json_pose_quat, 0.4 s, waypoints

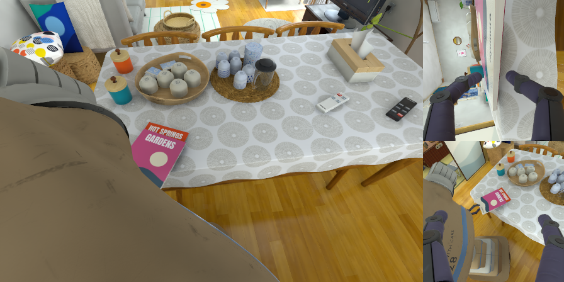R 286 14 1328, -15 80 -59, 97 1 -23, 126, tips 0 -74 146, 0 74 147. L 18 393 740, 74 64 -22, -16 -14 -98, 33, tips 0 26 146, 0 -24 146. Head 47 55. Camera 67 52 1349, 39 41 -82, 73 -68 0
{"right": {"position": [0.286, 0.014, 1.328], "rotation": [0.387, -0.661, -0.597, -0.239], "gripper": 0.126, "thumb": [0.000, -0.074, 0.146], "index": [0.000, 0.074, 0.147]}, "left": {"position": [0.018, 0.393, 0.740], "rotation": [0.569, -0.708, 0.326, -0.262], "gripper": 0.033, "thumb": [0.000, 0.026, 0.146], "index": [0.000, -0.024, 0.146]}, "head": [0.820, 0.969]}

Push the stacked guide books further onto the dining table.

{"right": {"rotation": [0.386, -0.661, -0.597, -0.238]}, "left": {"position": [0.016, 0.391, 0.758], "rotation": [0.476, -0.819, 0.278, -0.161], "gripper": 0.034, "index": [0.000, -0.025, 0.146]}}
